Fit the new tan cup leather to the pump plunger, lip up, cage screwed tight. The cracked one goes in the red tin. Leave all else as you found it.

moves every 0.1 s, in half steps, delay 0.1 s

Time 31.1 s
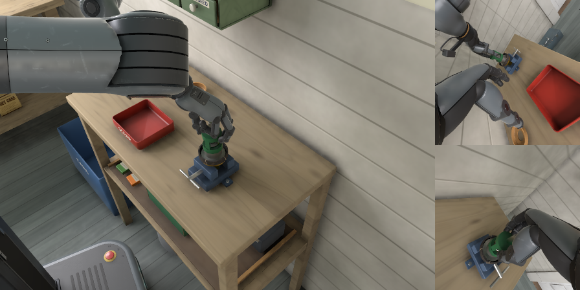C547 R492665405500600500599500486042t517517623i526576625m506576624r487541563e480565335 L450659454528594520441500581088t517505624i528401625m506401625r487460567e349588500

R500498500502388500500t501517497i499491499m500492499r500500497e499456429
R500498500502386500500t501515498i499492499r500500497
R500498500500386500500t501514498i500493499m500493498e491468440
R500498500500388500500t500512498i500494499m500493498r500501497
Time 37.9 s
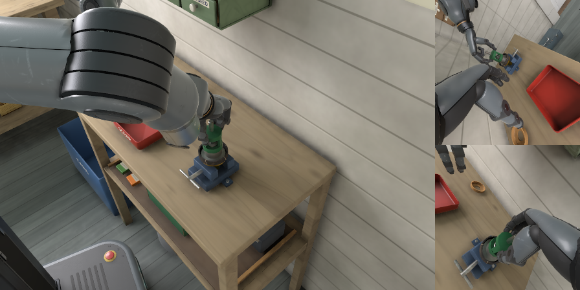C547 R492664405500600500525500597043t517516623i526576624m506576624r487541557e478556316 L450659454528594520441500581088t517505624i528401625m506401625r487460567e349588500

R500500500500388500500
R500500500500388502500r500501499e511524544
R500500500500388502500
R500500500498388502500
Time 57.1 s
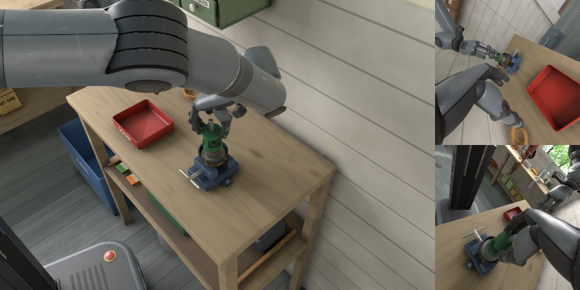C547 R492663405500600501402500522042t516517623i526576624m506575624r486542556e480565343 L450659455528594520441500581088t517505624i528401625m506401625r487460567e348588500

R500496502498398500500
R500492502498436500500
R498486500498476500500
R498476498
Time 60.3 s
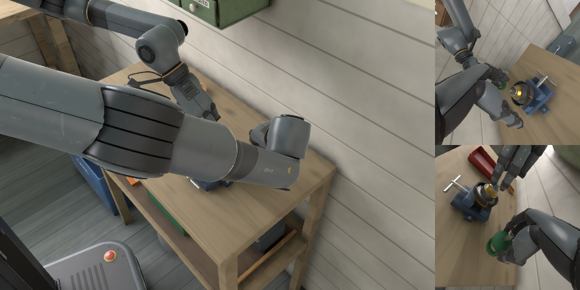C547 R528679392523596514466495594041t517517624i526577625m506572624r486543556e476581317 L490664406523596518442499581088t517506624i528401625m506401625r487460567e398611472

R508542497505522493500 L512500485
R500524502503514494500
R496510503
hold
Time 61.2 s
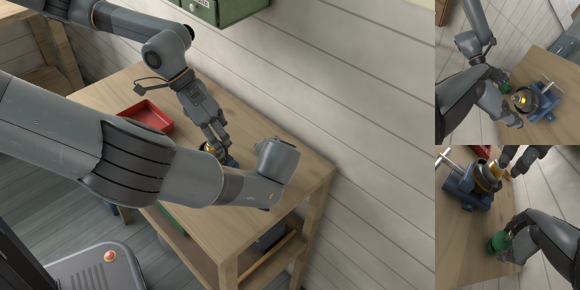C547 R529686392528595513477493597041t517517624i526577625m506572624r486543556e473588316 L492664404524596517442500581088t517506624i528401625m506401625r487460567e400611470

hold
hold
hold
L500508500
L502518500
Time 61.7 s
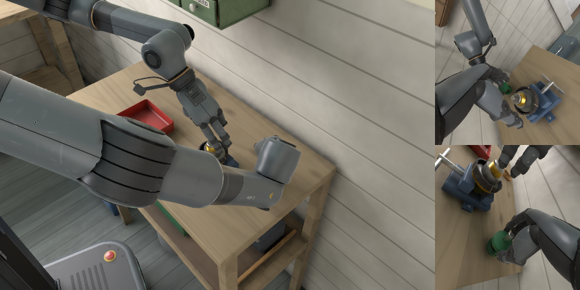C547 R529686392528595513477493597041t517517624i526577625m506572624r486543556e473588316 L492665404524596517442500581088t517506624i528401625m506401625r487460567e399611470

L504534499e503504490
L504548497e504508486
L502554498e500512484
L500550500
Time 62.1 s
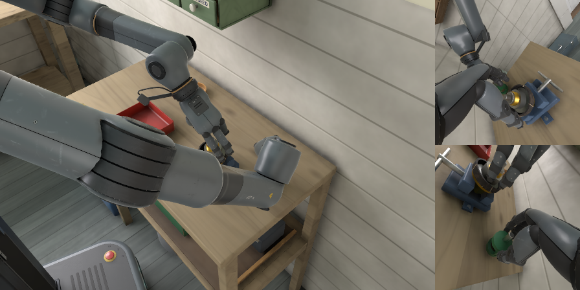C547 R529686392528595513477493597041t517517624i526577625m506572624r486543556e473588316 L493674404524596517442500581088t517506624i528401625m506401625r487460567e400613467

L498536500
L498520500
L500508500
hold
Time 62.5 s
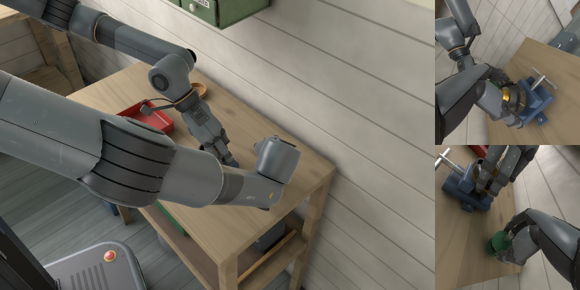C547 R529686392528595513477493597041t517517624i526577625m506572624r486543556e473588316 L493680404524596517442500581088t517506624i528401625m506401625r487460567e400614465

hold
hold
Lt500496500i499505500m500505500
hold
Lt500496500i500505500m500505500
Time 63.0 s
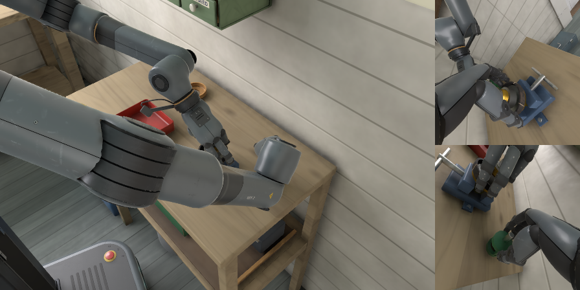C547 R529686392528595513477493597041t517517624i526577625m506572624r486543556e473588316 L493680404524596517442500581081t517502624i528405625m506404625r487460567e400614465

Lt500497500i500505500m500505500
Lt500497500i500505500m500505500
Lt500497500i500505500m500505500
Lt500502500i500505500m500505500
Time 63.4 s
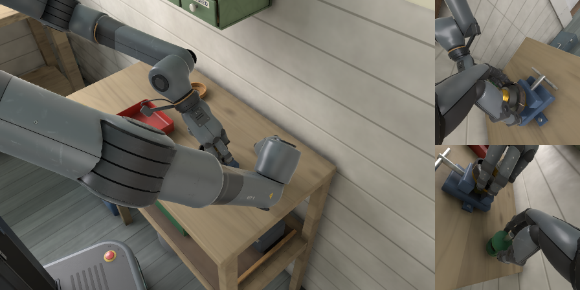C547 R529686392528595513477493597041t517517624i526577625m506572624r486543556e473588316 L493680404524596517442500581073t517500624i527411625m506410625r487460567e400614465

Li500501500m500505500
Lm500505500
Li500501500m500500499
Lt500494500i500504500m500502499r500500499
Lt500487501i499507500m500505499r500500497
Lt500483501i499508500m500508499
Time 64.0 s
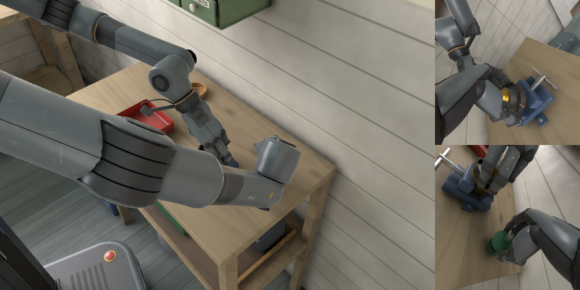C547 R529686392528595513477493597041t517517624i526577625m506572624r486543556e473588316 L493680404524596517442500581071t517501624i527413625m506413624r487460566e400614465

Lt500485501i499508500r500500497
L498496500t500484500i499509500m500509499r500500497
L498490500r500500497
L500478500r500500497
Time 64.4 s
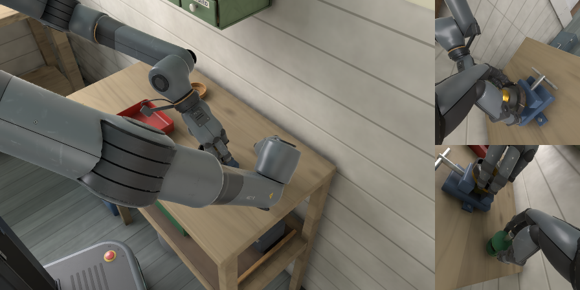C547 R529686392528595513477493597041t517517624i526577625m506572624r486543556e473588316 L493679404524596517442500581069t517499624i527414625m506414624r487460562e400614466

L500464500t501485501r500500497
L498450502
L498440502r500499497
L493440505
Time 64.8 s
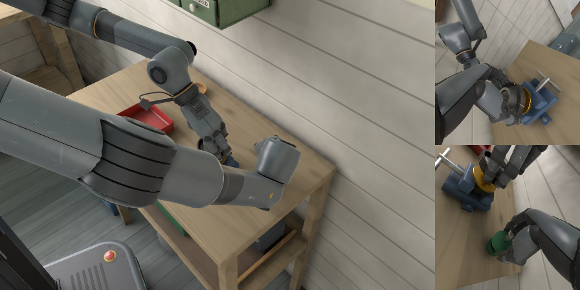C547 R529686392528595513477493597041t517517624i526577625m506572624r486543556e473588316 L493671404524595517442500581069t517499624i527414625m506414624r487460559e400612469

L484448514
L478460517r500499499
L478474517
L482488512
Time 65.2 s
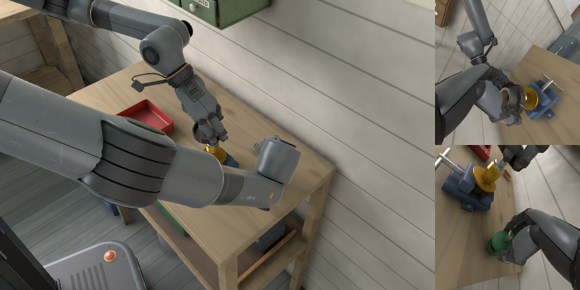C547 R529686392528595513477493597041t517517624i526577625m506572624r486543556e473588316 L490661406524595517442500581069t517500624i527414625m506415624r487459557e397610474

L491496505
hold
hold
hold
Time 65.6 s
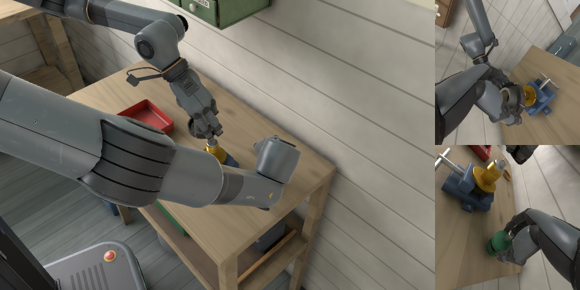C547 R529686392528595513477493597041t517517624i526577625m506572624r486543556e473588316 L489660408524596517442500581069t517500624i527414625m506415624r487458557e396610475

L483500506
L466500512500498500500e475498523
L439502521e453498537
L420504530e432498544
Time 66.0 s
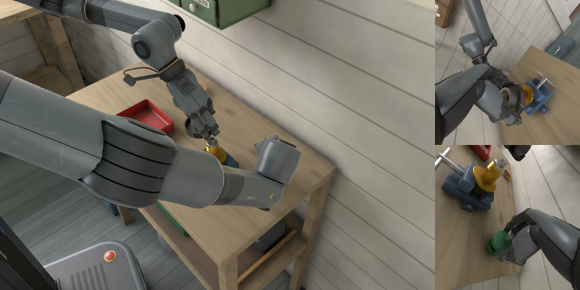C547 R529686392528595513477493597041t517517624i526577625m506572624r486543556e473588315 L484661409524595517441500581069t517500624i527414625m506415624r487458557e391610479

L408512541500498500500e418496546
L408522547e412492544
L413534554500498502500e411486539
L420542559500498502500e415480534
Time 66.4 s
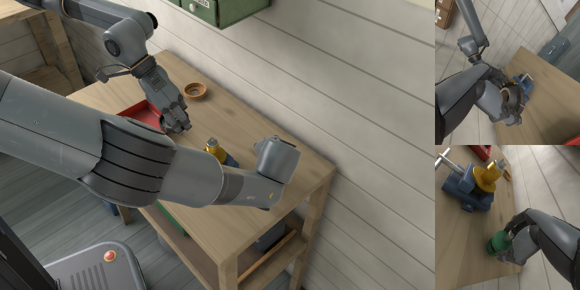C547 R529686392528595513477493597041t517517624i526577625m506572624r486543556e473588316 L465665418524595518440500580069t517500624i527414625m506415624r487458557e372608488

Ri499487498m500496499 L424546563500496500500e418474530
L426548563e422470527
L428548564t502484501m500508499r500499500e431464522
L434546564500498502500e443462519
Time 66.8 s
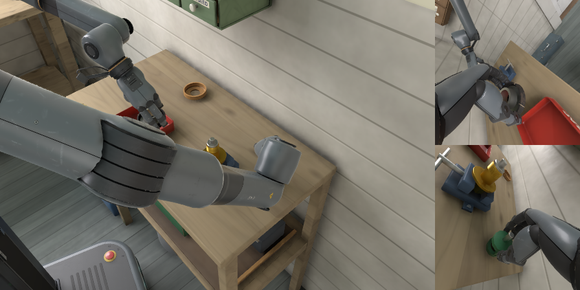C547 R529686392528595513477493597041t517517624i526577625m506572624r486543556e473588316 L449675432524596518439500579069t517500624i527414625m506415624r487458557e355602494

L452540567e462462517
L470532563500498500500e480466516
L490520551
L500512536
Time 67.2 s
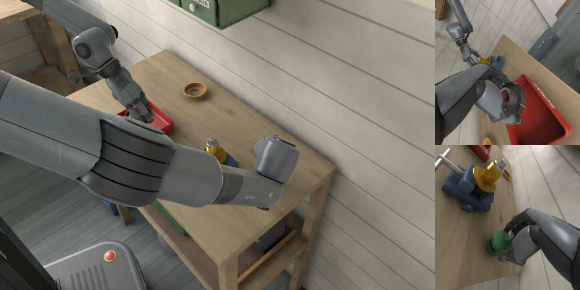C547 R529686392528595513477493597041t517517624i526577625m506572624r486543556e473588316 L440683446523596518438500578069t518500624i527414625m506415624r486457557e350595497

L502504518
hold
hold
hold
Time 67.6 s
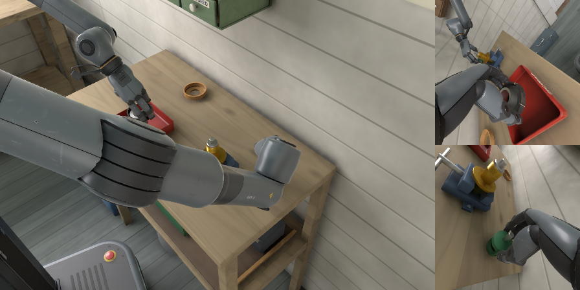C547 R529686392528595513477493597041t517517624i526577625m506572624r486543556e473588316 L440684449523596518438500578069t518500624i527414625m506415624r486457557e350594498

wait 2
L500498498
hold
L498498498t500484500
hold
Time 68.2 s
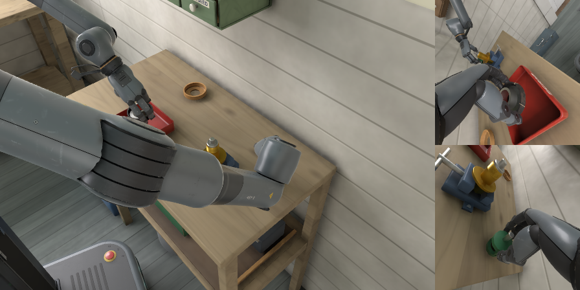C547 R529686392528595513477493597041t517517624i526577625m506572624r486543556e473588316 L440684449523596518438500578069t518500624i527414625m506415624r486457557e350594498

hold
L498512502
L495526505
L494542503
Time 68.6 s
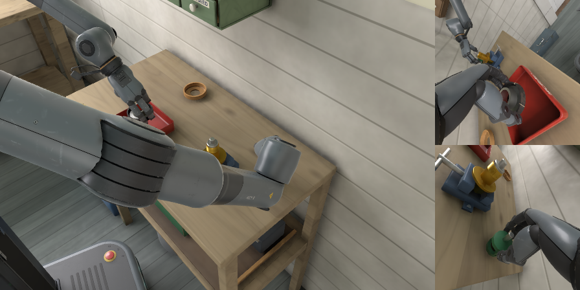C547 R529686392528595513477493597041t517517624i526577625m506572624r486543556e473588316 L440686449523596518438500578069t517499624i527414625m506415624r486457557e350595497

L496550501
L496540500e511518491
L498522500
L500508502
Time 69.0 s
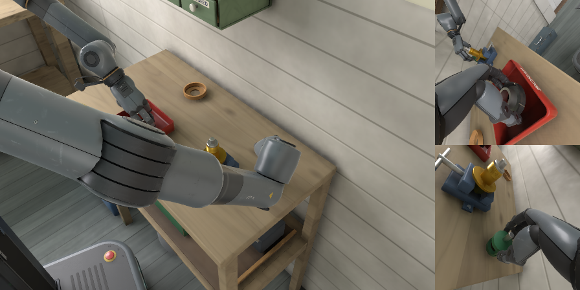C547 R529686392528595513477493597041t517517624i526577625m506572624r486543556e473588316 L439695449523596518438500578069t517499624i527414625m506415624r486457557e352599495

hold
hold
hold
hold
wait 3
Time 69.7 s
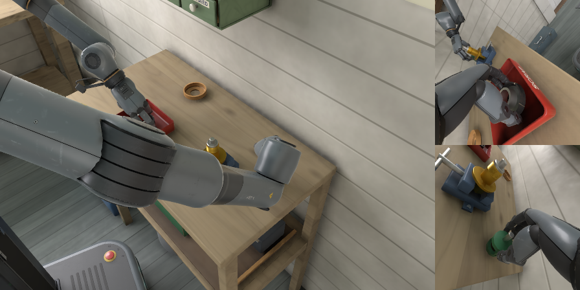C547 R529686392528595513477493597041t517517624i526577625m506572624r486543556e473588316 L439695450523596518438500578069t517499624i527414625m506415624r486457557e352599495

Lt500492501i500504500m500504500
Lt500501500i500501500m500501500
Li500499500m500499500
Lt500501500i500498500m500498500
Lt500501500i500497500m500497500
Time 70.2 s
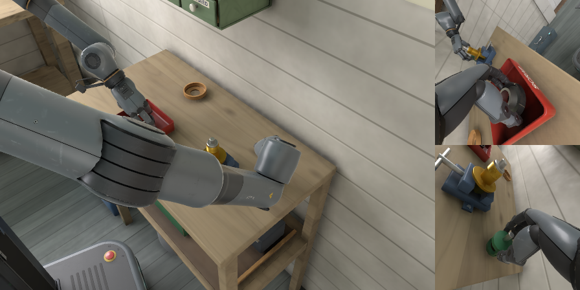C547 R529686392528595513477493597041t517517624i526577625m506572624r486543556e473588316 L439695450523596518438500578073t517502623i527413625m506413625r486457557e352599495

L500496500t500502500i500497500m500497500
L500486500t500503500i500496500m500496500
L500474502t500502500i501495500m500495500r500501502
L498466500t500499500i500495500m500494500r500501505
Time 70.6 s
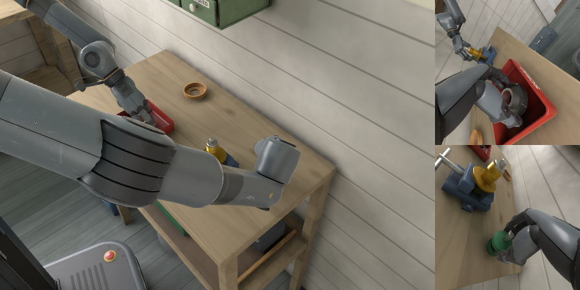C547 R529686392528595513477493597041t517517624i526577625m506572624r486543556e473588316 L440692450523596518438500578080t517505623i528408625m506409625r486458557e351598496

L498468500t500497500m500496500r500501505
L498482500r500501506
L500494502r500501505
Lr500501504
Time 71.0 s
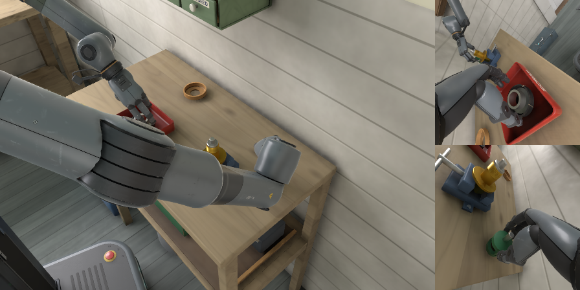C547 R529686392528595513477493597041t517517624i526577625m506572624r486543556e473588316 L439688450523596518438500578080t517502623i528405625m506405625r487459564e350595497

hold
Lt500496500i500502500m500503500r500500501
L498500500498500504500t500491500i499508500m500508500
L500500500493500507500t500487500i499511500m500512500
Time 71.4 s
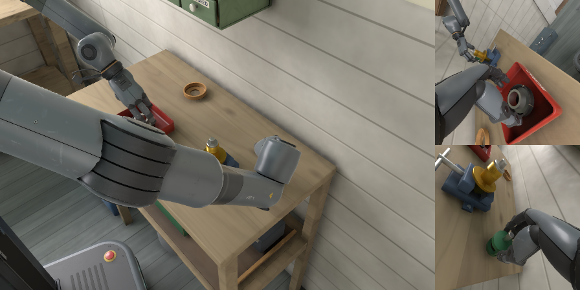C547 R529686392528595513477493597041t517517624i526577625m506572624r486543556e473588316 L439688450522596517438500578074t517498624i528408625m506408625r487460566e351595497

L502498502489500511500t500493500i499505500m500506500
L502500502486500512500t500495500i500501500
L500500502486500514500t500499500i500502500m500502500
L500500502486500514500t500499500i500501500m500501500
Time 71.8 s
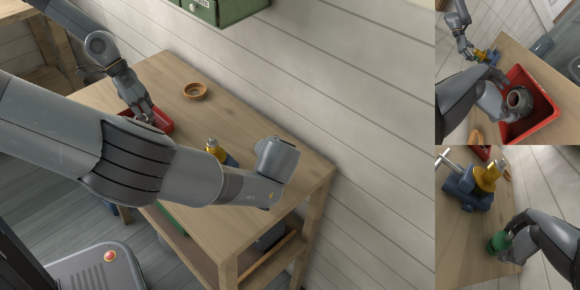C547 R529686392528595513477493597041t517517624i526577625m506572624r486543556e473588316 L439688450513599508438501578059t517490624i527414625m506415625r487460566e352596497

L500500504486500514500t500493500i500504500m500505500r500500499
L500504502486500514500t499498500i500503500m500502500r500500501
L500508502489500511500t500495500m500503500r500501500
L500512502493500505500t500502500m500501500r500500501
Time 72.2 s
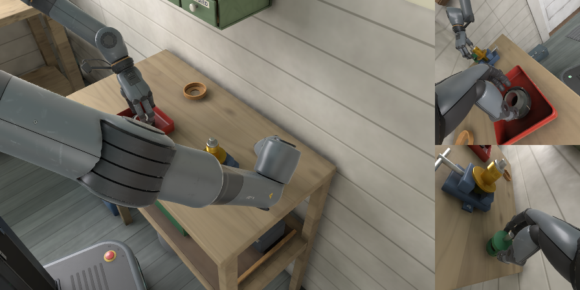C547 R529686392528595513477493597041t517517624i526577625m506572624r486543556e473588316 L439689450503600499438503578052t517486624i527418625m506418625r487460567e353599495

L498514500i500501500m500501500
L500512500m500499500
L500506500
hold
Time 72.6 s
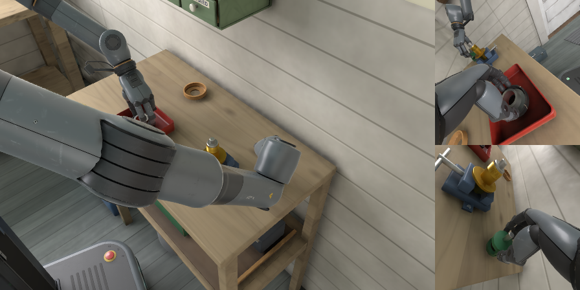C547 R529686392528595513477493597041t517517624i526577625m506572624r486543556e473588316 L439692450502600498438503578053t517488624i527418625m506418625r487460567e354601494

hold
L500500500500500502500t500495500i500505500m500505500
hold
L498500500500500500500t499500500i500505500m500505500
L498500500t500502500i500505500m500505500
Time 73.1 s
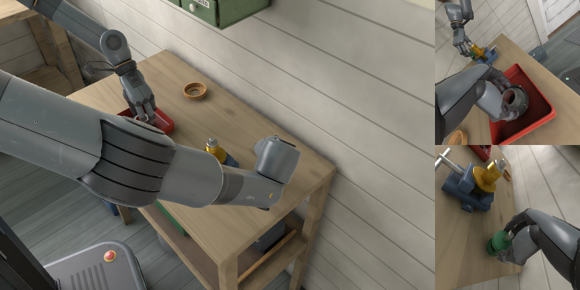C547 R529686392528595513477493597041t517517624i526577625m506572624r486543556e473588316 L439692450501600498438503578047t517485624i526422625m506422625r487460567e354601494

Li499506500m500505500
Li500501500m500505500
Lm500505500
Lm500505500
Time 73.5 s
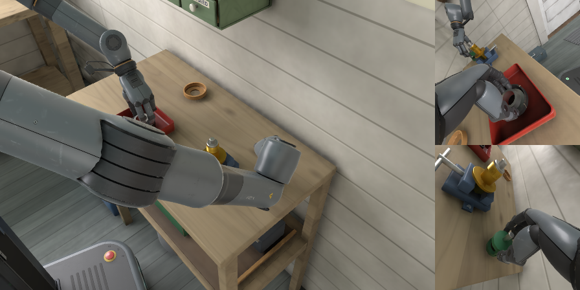C547 R529686392528595513477493597041t517517624i526577625m506572624r486543556e473588316 L439692450502600498438503578044t517488624i526426625m506428625r487460567e354601494

Lt500497500i500503500m500501500
Lt500492499i500506499m500501499r500500498
Lt500488499i499508499m500503498r500500497
Lt501489499
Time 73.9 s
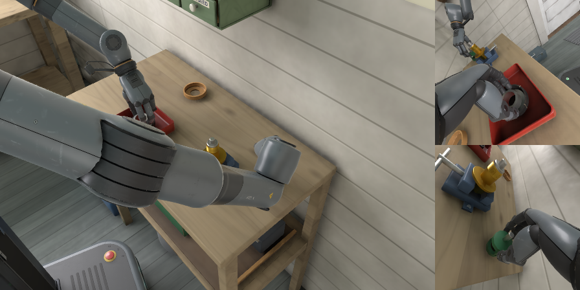C547 R529686392528595513477493597041t517517624i526577625m506572624r486543556e473588316 L439692450502600498438503578040t517485623i526429625m506430625r487460566e354601494

L500496500r500500497
L500490500t501487499i499507499m500506499r500500497
L500474500m500507499r500500497
L500454500t501488498i499508498r500500497
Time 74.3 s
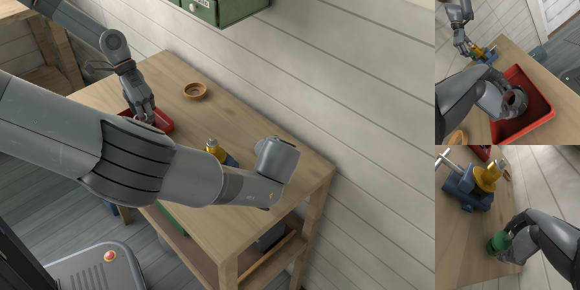C547 R529686392528595513477493597041t517517624i526577625m506572624r486543556e473588316 L439690450502600498438503578037t517483624i526430625m506430624r487460562e354599495

L500448500t501487498m500507498r500500497
L500456500t501486498
L500472500r500499497
L498488500
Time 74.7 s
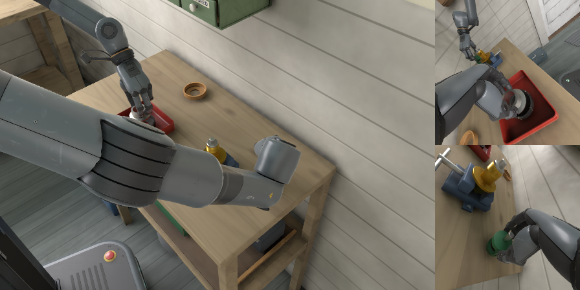C547 R529686392528595513477493597041t517517624i526577625m506572624r486543556e473588316 L439681450502600498438503578037t517484624i526430624m506431625r487459559e353594498

L498496498
Lr500499499
hold
L505498507500498500500
L516498518500496500500
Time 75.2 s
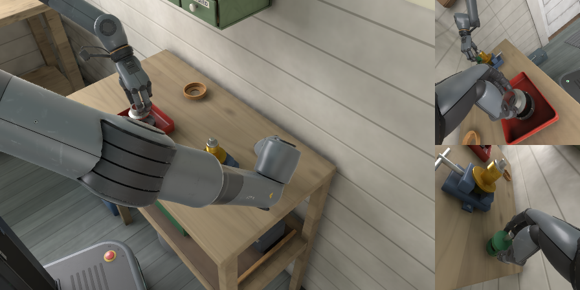C547 R529686392528595513477493597041t517517624i526577625m506572624r486543556e473588316 L439680450502600498437503578037t517484624i526430624m506431625r487458557e353594498

L536498537500492500500
L556498555500486500500
L570498571500484500500
L577502578500484498500
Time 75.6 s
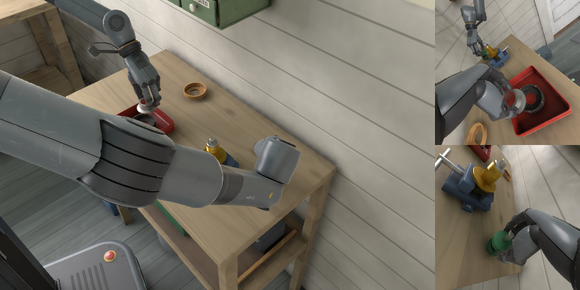C547 R529686392528595513477493597041t517517624i526577625m506572624r486543556e473588316 L448680460501600498432503573037t517484624i526430624m506431625r486458557e358596497

L579508578500486498500
L579514576502488500500
L578516574502490500500
L576516572502492498500
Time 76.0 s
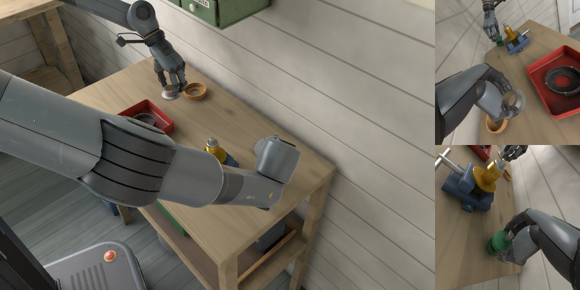C547 R529686392528595513477493597041t517517624i526577625m506572624r486543556e473588316 L466682477502600498425503566037t517484624i526430624m506431625r486458557e371601493

L563512560502492498500
L543508542
L523504523
L509500509500498500500
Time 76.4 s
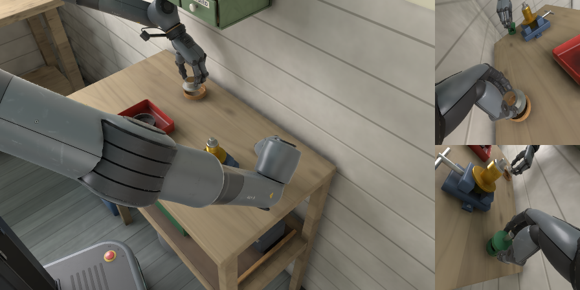C547 R529686392528595513477493597041t517517624i526577625m506572624r486543556e473588316 L478685488502600498422503563037t517484624i526430624m506431625r486458557e383604488

hold
hold
L496508500502500498500
L496518498
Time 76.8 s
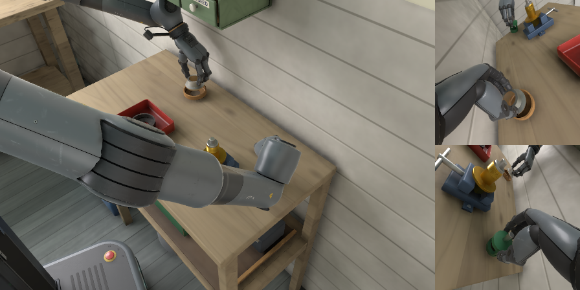C547 R529686392528595513477493597041t517517624i526577625m506572624r486543556e473588316 L478685489502600498422503562037t517484624i526430624m506431625r486458557e383604488

L497528496
L499530496
L498524498
L498512500
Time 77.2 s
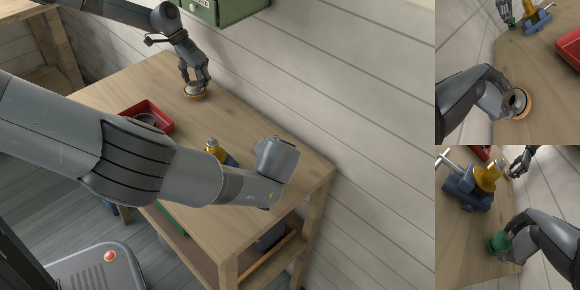C547 R529686392528595513477493597041t517517624i526577625m506572624r486543556e473588316 L478691488503600498422503562037t517484624i526430624m506431625r486458557e385607485

hold
hold
L498500500t501489498i500505499m500505498
L500500500500502500500t500496500i500502500m500502500
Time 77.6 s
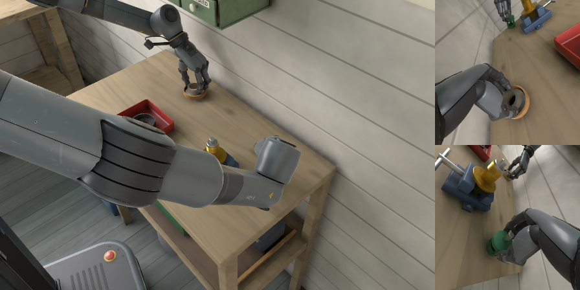C547 R529686392528595513477493597041t517517624i526577625m506572624r486543556e473588316 L478692488503600499422503562037t517484624i526430624m506431625r486458557e385607484

Lt500501500i500499500m500499500
L500498500500498500500t500501500i500499500m500499500
Lt500502500i500498500m500498500
L498498500t500502500i500498500m500498500
